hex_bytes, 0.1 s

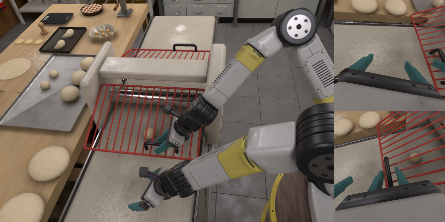R -100 815 612, -60 79 12, 18 -1 98, 40. L -154 815 425, -56 78 28, 46 0 89, 107. Camera 936, -6 72 70, 100 9 0

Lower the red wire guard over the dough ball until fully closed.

8088067B4800800800A3980080080080080080005F
